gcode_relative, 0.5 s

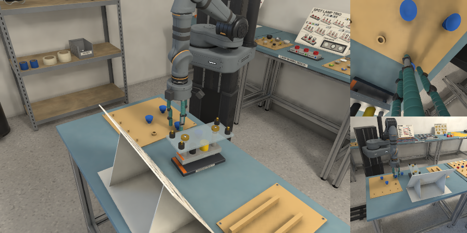R 370 81 31, 0 0 -100, -56 -83 0, 50. Base. Camera 1168 622 678, -69 -48 -54, -58 81 2

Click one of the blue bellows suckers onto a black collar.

G91 G1 X-0.6 Y0.0 Z-0.7 A0.0 B0.0 C0.0 S30.9
